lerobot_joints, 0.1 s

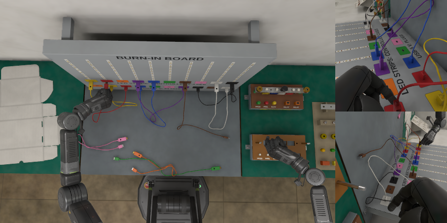R joints -30 65 19 101 123 -43 -137, 409 -424 163, 81 0 -59, 0 100 0, 16, tips 15 25 124, 15 69 125, 6 43 74, -10 40 66, -21 39 59. L joints 33 39 -13 74 89 -58 -121, 614 334 186, 82 -3 -57, 2 100 -1, 6, tips 16 -31 124, 17 -59 125, 7 -45 62, -10 -44 55, -22 -42 51. Torso joints 383. Base. Camera 384 61 1275, 13 -1 -99, 1 -100 1
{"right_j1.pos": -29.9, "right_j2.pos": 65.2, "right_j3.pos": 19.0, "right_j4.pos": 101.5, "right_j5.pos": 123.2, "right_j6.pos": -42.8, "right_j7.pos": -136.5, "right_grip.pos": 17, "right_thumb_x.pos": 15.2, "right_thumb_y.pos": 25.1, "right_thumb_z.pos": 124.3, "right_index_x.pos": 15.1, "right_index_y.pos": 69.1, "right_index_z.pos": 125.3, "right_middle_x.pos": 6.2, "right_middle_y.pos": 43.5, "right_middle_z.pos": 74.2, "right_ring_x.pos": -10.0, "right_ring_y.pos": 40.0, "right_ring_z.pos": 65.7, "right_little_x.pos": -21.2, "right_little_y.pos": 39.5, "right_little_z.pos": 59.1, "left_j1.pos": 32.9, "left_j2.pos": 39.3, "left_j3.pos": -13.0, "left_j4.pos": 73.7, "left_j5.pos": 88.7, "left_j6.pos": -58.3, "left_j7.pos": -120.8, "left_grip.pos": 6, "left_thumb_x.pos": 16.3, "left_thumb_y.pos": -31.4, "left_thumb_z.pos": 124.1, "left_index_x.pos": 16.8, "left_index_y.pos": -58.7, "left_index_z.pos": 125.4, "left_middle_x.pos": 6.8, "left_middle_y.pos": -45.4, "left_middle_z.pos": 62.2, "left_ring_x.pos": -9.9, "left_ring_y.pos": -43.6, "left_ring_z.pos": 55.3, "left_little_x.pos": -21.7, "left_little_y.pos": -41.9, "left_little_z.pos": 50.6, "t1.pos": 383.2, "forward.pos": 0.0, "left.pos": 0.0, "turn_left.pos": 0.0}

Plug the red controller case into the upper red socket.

{"right_j1.pos": -29.9, "right_j2.pos": 65.2, "right_j3.pos": 18.9, "right_j4.pos": 101.5, "right_j5.pos": 123.2, "right_j6.pos": -42.8, "right_j7.pos": -136.5, "right_grip.pos": 17, "right_thumb_x.pos": 15.1, "right_thumb_y.pos": 24.7, "right_thumb_z.pos": 124.3, "right_index_x.pos": 14.6, "right_index_y.pos": 69.4, "right_index_z.pos": 125.0, "right_middle_x.pos": 6.0, "right_middle_y.pos": 43.4, "right_middle_z.pos": 73.8, "right_ring_x.pos": -10.1, "right_ring_y.pos": 40.0, "right_ring_z.pos": 65.6, "right_little_x.pos": -21.5, "right_little_y.pos": 39.5, "right_little_z.pos": 58.4, "left_j1.pos": 32.2, "left_j2.pos": 38.7, "left_j3.pos": -12.7, "left_j4.pos": 74.5, "left_j5.pos": 87.5, "left_j6.pos": -55.9, "left_j7.pos": -118.1, "left_grip.pos": 0, "left_thumb_x.pos": 17.1, "left_thumb_y.pos": -47.0, "left_thumb_z.pos": 119.3, "left_index_x.pos": 18.8, "left_index_y.pos": -43.3, "left_index_z.pos": 119.4, "left_middle_x.pos": 6.8, "left_middle_y.pos": -45.5, "left_middle_z.pos": 62.2, "left_ring_x.pos": -10.2, "left_ring_y.pos": -43.1, "left_ring_z.pos": 55.7, "left_little_x.pos": -21.3, "left_little_y.pos": -41.9, "left_little_z.pos": 50.7, "t1.pos": 383.2, "forward.pos": 0.3, "left.pos": 0.0, "turn_left.pos": 0.0}
